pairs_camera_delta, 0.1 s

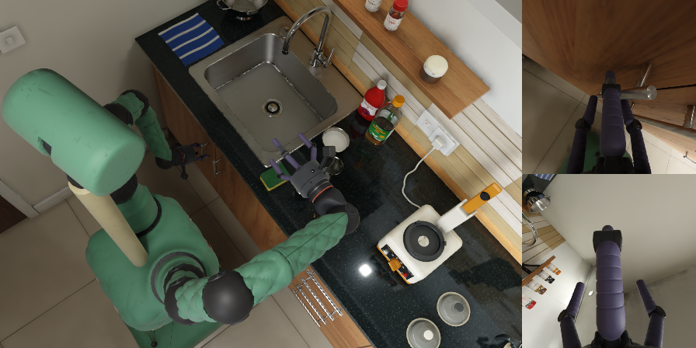R 51 -75 1190, -58 -74 35, -81 50 -31, 102. L -266 -99 2070, 46 -18 87, 82 -28 -50, 44. Camera 2508, 7 -39 -92

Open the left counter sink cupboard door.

R: position x=+0 y=+0 z=+0 rotation rx=+0.1 ry=+0.0 rz=+0.0 grip=+1 | L: position x=+8 y=-3 z=+16 rotation rx=-0.1 ry=-0.1 rz=+0.0
